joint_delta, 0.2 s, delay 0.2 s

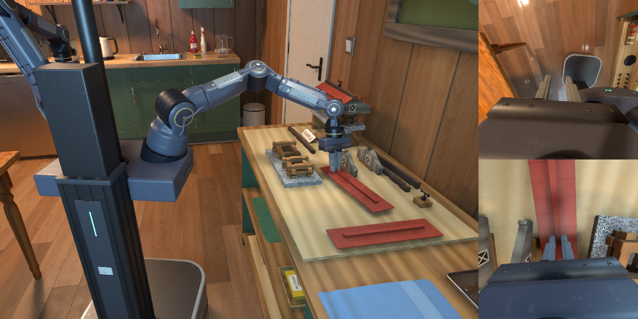R joints 46 63 -76 61 54 64 54, 149 -767 44, -20 -10 -97, -42 91 0, 11. L joints 20 -7 9 114 -20 70 -5, 316 326 283, 0 0 -100, 0 -100 0, 29. Torso joints 539. Base. Camera -945 -525 610, 89 10 -44, 10 -99 -1

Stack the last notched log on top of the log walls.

R500505503501501493501489 B500500500
